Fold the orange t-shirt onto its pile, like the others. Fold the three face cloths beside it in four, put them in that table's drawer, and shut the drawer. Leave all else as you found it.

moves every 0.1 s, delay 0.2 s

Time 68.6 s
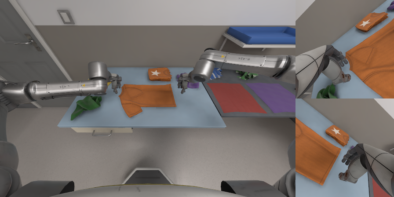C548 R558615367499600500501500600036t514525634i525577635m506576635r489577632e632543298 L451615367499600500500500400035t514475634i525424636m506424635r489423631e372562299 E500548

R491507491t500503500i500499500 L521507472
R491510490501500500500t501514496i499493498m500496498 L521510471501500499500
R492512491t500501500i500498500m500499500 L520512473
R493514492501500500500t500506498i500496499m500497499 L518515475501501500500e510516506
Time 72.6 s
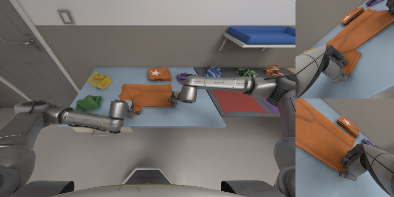C548 R549643360500600500500500600024t515530635i525570635m506570635r489571632e625561305 L473643339500600501499501400029t515472634i525427636m506427635r489426631e385589302 E500548

hold
Rm500502501
Rt500500499
Rt501506499i500498500m500497500r500496500 L499502500t500498500i500504500m500503500r500503500
R501502500i500496500m500496500r500494500 L499502501t501496500i500505500m500504500r500504500
R501503501m500495500 L499502502i500505500m500504500r500504500
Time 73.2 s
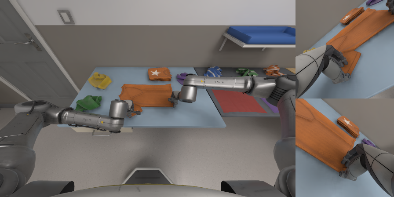C548 R549643360500600500500500600023t515531634i525570635m507569635r489571632e626561305 L473643339500600501499501400030t515472634i525427635m506426635r489426631e385589301 E500548

R500503502t501503500i500496500m500496500r500494500 L500502503t501496500i500506500m500504500r500504500
R500503502t500503500i500496500m500496500r500494500 L500502503t501496500i500506500m500504500r500504500
R500502502m500496501r500494500 L500502503i500505500m500504500r500504500
R500502501t500503501i500497501m500497501r500494500 L500502503t501496501i500506500m500504501r500504500
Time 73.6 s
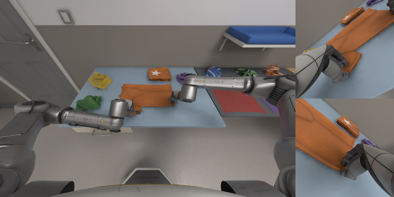C548 R549643360500600500500500600012t516536634i525565635m507564635r489565632e625561305 L473643340500600501499501400021t515469634i525432636m506431635r489430631e385589302 E500548

R500503501t501503501i500497501m500496501r500494500 L500501503i500506500m500504501r500504500
R500503501t501504500i500497500m500496500r500494500 L500502502t501496500i500506500m500504500r500504500
Rt501507499i501496500m500496500r500494500 L499502501t501494500i500506500m500505500r500505500
R501503499t501507499i501496500m500495500 Lt501493500i500506500m500505500r500505500
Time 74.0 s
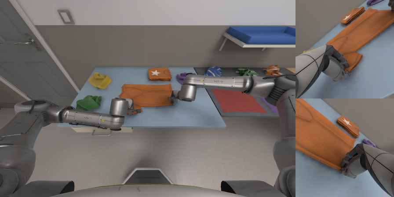C548 R549643362500600500500500600004t517539635i524559635m507558635r489556632e625561305 L473643342500600501500501400010t516465635i525440636m506437636r489436631e385589302 E500548

Li500507499m500505500r500505500
Rt500502499i500495500m500495500 Lt501494500m500505500r500505500
R500503498i499495499m499500500 L500501500t501493500m500505500r500505500
Rt501510497i499496499m499497499 Lt501497499m500506500r500505500
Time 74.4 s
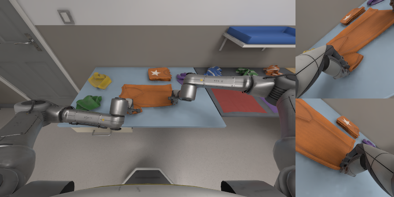C548 R549643362500600500500500600000t517541635i525556636m507555636r489552632e625561305 L473643342500600501499501400000t517460635i526446636m506443636r489442631e385589302 E500548

Rt503527490i497490495m499494497 L500502500t502481493i497509496m500505497r500504500
R500502499t505541480i495482490m499489494 Lt504465484i494518492m499510494
Rt506542477i495480489m499488493 Lt507453475i492523488m499513492
Rt505540477i495481489 Lt506455475
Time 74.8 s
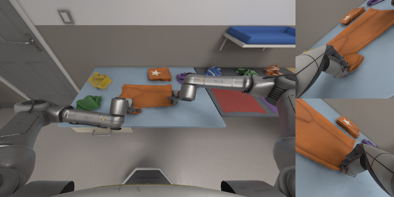C548 R549643362500600500500500600000t517543635i525553635m506554635r489552632e625561305 L473643342500600501499501400000t517460636i526447635m507446636r489447631e385589302 E500548

Rt505538478 Lt505461477
Rt505537478 Lt505463478m502510494
Rt505536478 Lt505464478
Rt505536479 Lt505464478
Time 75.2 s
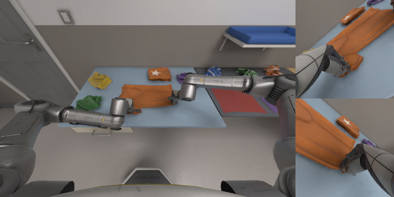C548 R549643362500600500500500600000t518549633i525555635m504552634r489551632e625561305 L473643342500600501499501400000t518450633i527447635m503449634r489449631e385589302 E500548

Rt505536479 Lt505464478
Rt505536479 Lt505464478
R501501499t505535479 L500498500499500500500t505464478
R501500499498500500500t505535479 L500493501498500500500t505464478
R500498500497500500500t505535479 L500487503497500500500t505464478
R500495501496501500500t505535479i494477488 L499483505496500500500t504465479
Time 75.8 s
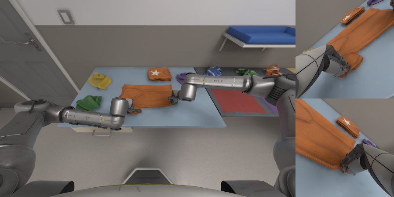C548 R549643362500600500500500600000t519550633i526556635m504552634r489551632e625560305 L473643342500600501499501400000t519450633i527446636m503450634r489450631e385589302 E500548

R500493501496501500500t504535479 L499481506495500500500t504466479
R500493501496500500500t504534479 L500480507495500500500t504466479
R501494502496500500500t504534479 L500481508495500500500t504466479
R500493502495500500500t504534479 L500481510495499500500t504466479
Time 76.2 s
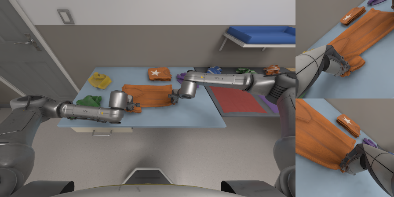C548 R549642362500600494501506600000t519551633i526557636m504551633r489551632e625559305 L473637344500600495499495400000t519449633i527446636m504453632r489450631e385583304 E500548

R500493503495500500500t504534479 L500482513495500500500t504466479e502480509
R500493504495500500500t504534480 L500483514495500500500t504466479
R500493505495500500500t504534480 L500483515495500500500t504466479
R499494505495500500500t504533480 L500486515495500500500t504466479
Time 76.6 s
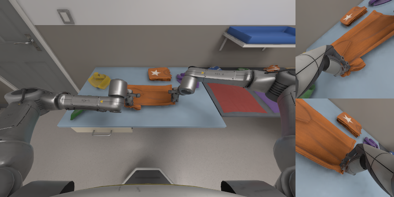C548 R550639363500599487501513599000t519551632i526557636m504551633r489551632e623556307 L473629349500599486500486401000t519449633i527446636m504453632r489450631e386574309 E500548

R499495505495500500500t504533480 L500488516495500500500t504466479
R500495505494500500500t504533480 L499491517495500500500t504466479
R500496505494500500500t504533480 L500492518495500500500t504466479
R500496506495500500500t504533480 L500493518495500500500t504466479
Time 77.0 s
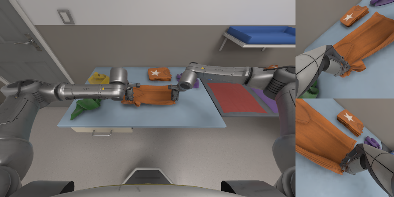C548 R549637365500598480501520598000t519552632i526557636m504550633r489551632e622556308 L473624355500598479500479402000t519449633i527446636m504453632r489450631e388570311 E500548

R500497506495500500500t504533480 L500494519495500500500t504466479
R500497507494500500500t504533480 L500494520495500500500t504466479
R500497506495500500500t504533480 L500496518495500500500t504466479
R500498505497500500500t504533480 L500498514496500500500t504466479
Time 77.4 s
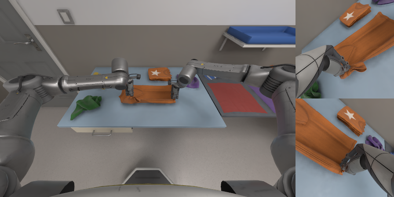C548 R550636368500596470501530595000t519552632i526557636m504550633r489551632e619556310 L473621364500596470500470404000t519449633i527446636m504453632r489450631e393566315 E500548

R500499502498500500500t504533480 L499499509t504466479
R499499500t504533480 Lt504466479
Rt504533480 Lt504466479
Rt504533480 Lt504466479
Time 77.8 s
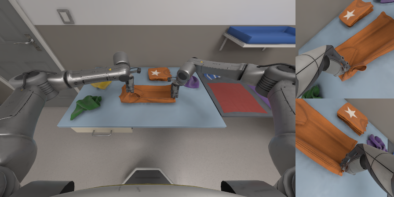C548 R550635369500594466501534594000t519552632i526557636m504550633r489551632e617556311 L473620369500594465500465406000t519449633i527446636m504453632r489450631e395565316 E500548

Rt504533480 Lt504466479
Rt504533480 Lt504466479
Rt504533480 Lt504466479
Rt504533480 Lt504466479
R500499500t504533480 L500499502499500500500t504466479
R500499502499500500500t504533480 L500500507t504466479
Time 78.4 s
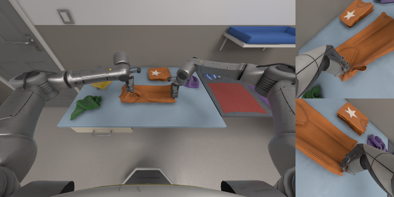C548 R549635369500594466501534594000t519552632i526557636m504550633r489551632e617556311 L473620369500594466500466406000t519449633i527446636m504453632r489450631e395565316 E500548

R500499504497500500500t504533480 L500501512498500500500t504466479
R499500506496499500500t504533480 L499503516497500500500t504466479
R499500507496500500500t504533480 L499504519496500500500t504466479
R499501506496500500500t504533480 L500505519496500500500t504466479
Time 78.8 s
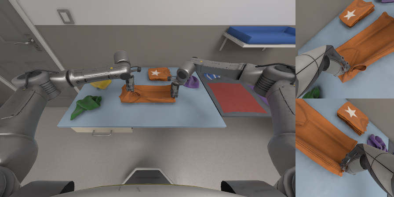C548 R550635371500593464501536593000t519552632i526557636m504550633r489551632e616556312 L474621372500593464500464407000t519449633i527446636m504453632r489450631e397565318 E500548

R500501506497500500500t504533480 L500506518496500500500t504466479e517499508
R500501505497500500500t504533480 L500507516497500500500t504466479
R500501505497500500500t504533480 L499507516497500500500t504466479
R500501505497500499500t504533480 L499509515497500500500t504466479
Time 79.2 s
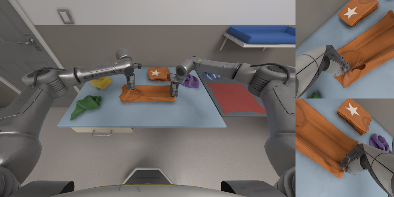C548 R549636374500591458500542591000t519552632i526557636m504550633r489551632e612558315 L473624381500590457500457410000t519449633i527446636m504453632r489450631e405565321 E500548

R500502505497500499500t504533480 L499511515498500500500t504466479
R499503505497500500500t504533480 L500513515498500500500t504466479
R499503505497500500500t504533480 L500513514498500500500t504466479
R500503505497500500500t504533480 L500514512498500500500t504466479
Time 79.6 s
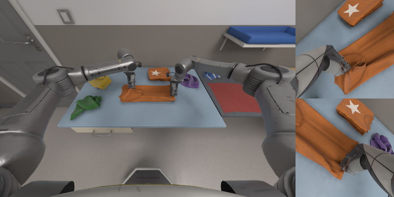C548 R550637376500589454501546589000t519552632i526557636m504550633r489551632e610559316 L473627387500588453500453412000t519449633i527446636m504454632r489450631e410566323 E500548

R500504504497500500500t504533480 L500515510t504466479
R500505504497500500500t504533480 L499515509500500500500t504466479
R499504503t504533480 L499514508t504466479
R499503502499500500500t504533480 L500512505t504466479
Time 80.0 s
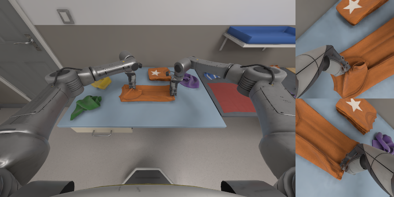C548 R550639378500586449501551586000t519552632i526557636m504550633r489551632e606561318 L474634392500587450499450413000t519449633i527446636m504454632r489450631e417569325 E500548

R500502501499500500500t504533480 L500507502t504466479
Rt504533480 Lt504466479
Rt504533480 Lt504466479
Rt504533480 Lt504466479
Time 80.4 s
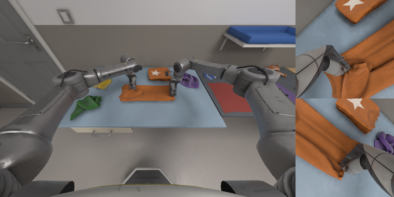C548 R550641379500585447500553585000t519552632i526557636m504550633r489551632e604563319 L474639395500587450499450413000t519449633i527446636m504454632r489450631e421572325 E500548

Rt504533480 L499499499t504466479
Rt504533480 Lt504466479
Rt504533480 Lt504466479
Rt504533480 Lt504466479
R499499500t504533480 L499500501t504466479
R499499501t504533480 L499501506t504466479
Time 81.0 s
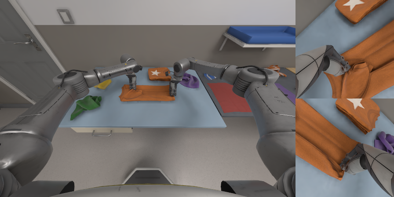C548 R550641379500585447500553585000t519552632i526557636m504550633r489551632e604563319 L473639395500587450499450413000t519449633i527446636m504454632r489450631e421572325 E500548

R499499501t504533480 L500501507t504466479
Rt504533480 L500500503500499501500t504466479
Rt504533480 Lt504466479
Rt504533480 L499498498500500500500t504466479
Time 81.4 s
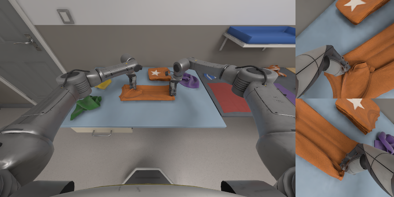C548 R549641380500585447500553585000t519552632i526557636m504550633r489551632e603563319 L473640398500587450500450413000t519449633i527446636m504454632r489450631e424572326 E500548

Rt504533480 L499498499t504466479
Rt504533480 Lt504466479
Rt504533480 Lt504466479
Rt504533480 Lt504466479
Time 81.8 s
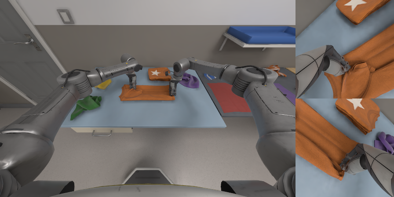C548 R549641380500585447500553585000t519552632i526557636m504550633r489551632e603563319 L473640398500586450500450414000t519449633i527446636m504454632r489450631e424571326 E500548

Rt504533480 Lt504466479
Rt504533480 Lt504466479
Rt504533480 Lt504466479
Rt503526485i495481491m501495497r500503500 Lt503473484i492520490m501502498r500496501
Rt499505496i498495496m502506500r500510501 Lt499494495i496506496m502491501r500489502
Rt497484501i500510500m502517503r500518500 Lt497516501i498488500m502480503r500485501
Rt496478502i501513500m502519503r500515501 Lt496522502i499486500m502478504r500485500
Rt495474503i500509500m502520503r500509499 Lt495527504i498489499m502476505r500492499
Rt497483502i499505500m501511501r500505500 Lt494533506m503474506r500492500
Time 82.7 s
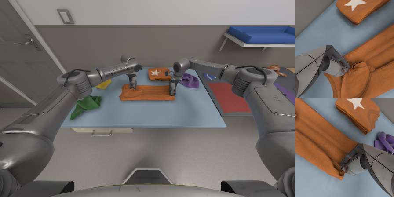C548 R549641380500585447500553585000t519552631i526561635m505553632r489560632e603563319 L473640398500586450500450414000t519447630i527441636m505450630r489441632e424572326 E500548

Rt499496501m500503500 Lt498514502m501491502
Rt500502500m500499500 Lt500500501m500501500
Rr500501500 Lt501491500i500501500m499501500r500501500
Rm500499500 Lt502486498i499504499m499502499r500504500
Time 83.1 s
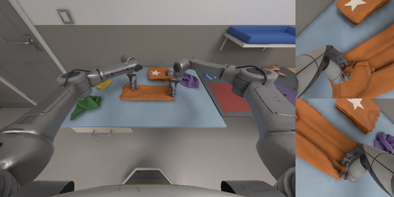C548 R549641380500585447500553585028t515527634i525570636m507573635r489570632e603563319 L473640398500586450500450414033t514476634i525430635m508424635r489430632e424571326 E500548

Rt500501500 Lt500497499i500499500m499502500r500500499
Lm500503500r500498500
hold
Li500499500r500499500
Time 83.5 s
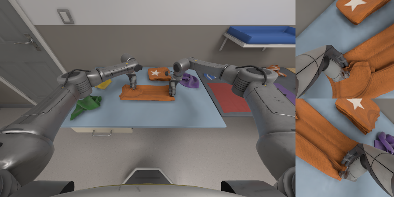C548 R549641380500585447500553585024t515530634i525570636m507571635r489571632e603563319 L473640398500587450500450413020t516466634i524431635m506428635r489431631e424571326 E500548

hold
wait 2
R500496506501500500500 L499496505501500500500
R501493513503500500500 L499492512503501500500
R501487514506500500500 L498485513506502499500
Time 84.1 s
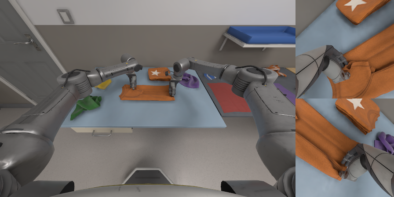C548 R549640381500585447500553585024t515531634i525570636m507571635r489571632e602563320 L473639399500587450500450413023t515469634i525429635m507430635r489429631e425571326 E500548

R502482512509500500500 L496479510510504499500
R503475507512500500500 L493473505512505499500e477489497
R503473502513500500500 L491471501513507499500e472487496
R504475499512500500500 L489475498511509498500e472493493
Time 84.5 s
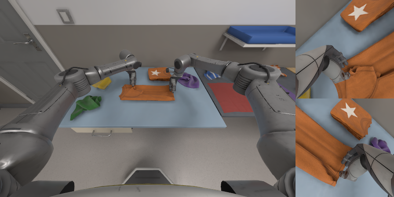C548 R550635387500590456500544590024t515531634i525570636m507571635r489571632e603560319 L472633404498591459496459409023t515469634i525429635m507429635r489429631e423569326 E500548

R505479498510500500500 L488480496509511498500e473495491
R507482498509500500500 L485484495508512497500e473496491
R509483498509500500500 L482484493507513497500e471498488
R510482497509500500500 L479484490507513497500e470498487
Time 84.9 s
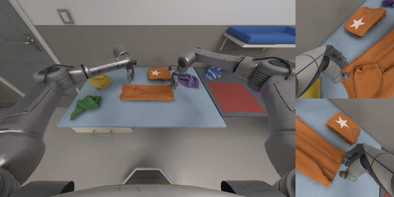C548 R553625388500596473500527596024t515531634i525570636m507571635r489571632e613552315 L467623404496597476480476405023t515469634i525429635m507429635r489429631e407564322 E500548

R511483496508500500500 L478485488507513497500
R512485496508500500500 L475487487507513497500
R514487495508500500500 L473490485507513497500
R516489495509500500500 L471492482507513497500
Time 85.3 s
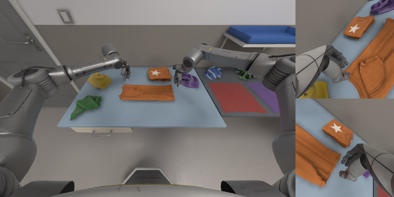C548 R557619388500599484500516599024t515531634i525570636m507571635r489571632e618548311 L459617401496599487463486408023t515469634i525429635m507429635r489429631e396563317 E500548

R516491495508500500500 L470493481506512497500
R514493495507500500500 L474496483505510497500
R510495496505500500500 L480498487504507498500
R505498498 L489500492502504499500
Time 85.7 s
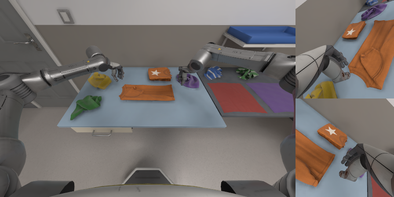C548 R564615387500600496500504600024t515531634i525570636m507571635r489571632e626545305 L447614395498600497446497416023t515469634i525429635m507430635r489429631e380562307 E500548

hold
R501500499
hold
L500498499
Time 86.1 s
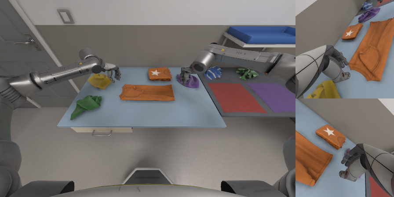C548 R566614386500600500500500600024t515531634i525570636m507571635r489571632e628545302 L443614393500600500442500419023t515469634i525429635m507430635r489429631e375562301 E500548

hold
hold
B506500500
B517500500
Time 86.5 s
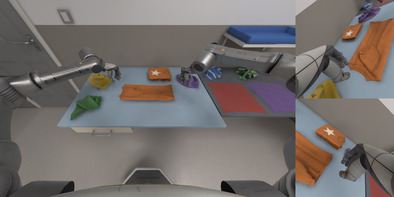C548 R566614386500600500500500600024t515531634i525570636m507571635r489571632e628545302 L443614393500600500442500418023t515469634i525429635m507430635r489429631e375562301 E500548

B528500499
B537501499
B543501499
B546500499
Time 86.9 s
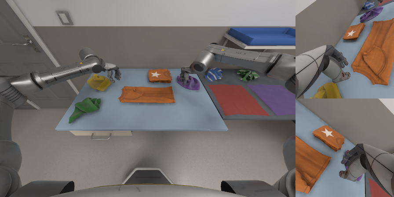C548 R566614387500600500500500600024t515531634i525570636m507571635r489571632e628545301 L443614393500600500442500419023t515469634i525429635m507429635r489429631e375562301 E500548

B544500499
B538501499
B529501499
B519500500
